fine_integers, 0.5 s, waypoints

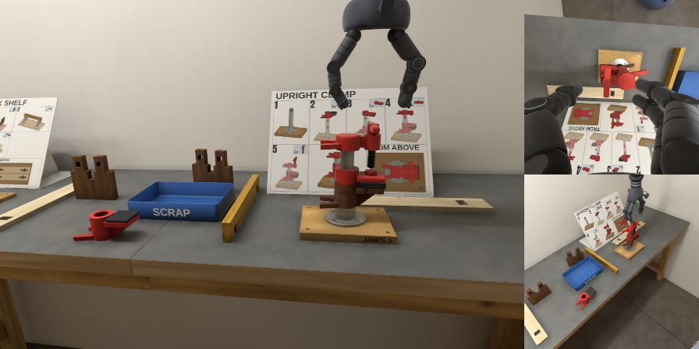R 890 -191 266, -1 1 -100, -30 95 2, 87, tips 0 -61 177, 15 49 178, -15 49 178. Base. Camera 241 -303 311, 85 45 -29, 46 -89 -3
88996,-19124,26552,4791,-30927,-221,8737,0,-6132,17664,1517,4855,17794,-1517,4855,17794,0,0,0

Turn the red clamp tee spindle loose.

90494,-19862,25641,4933,-31001,-115,5439,0,-4045,17666,1517,3317,17805,-1517,3317,17805,0,1,0
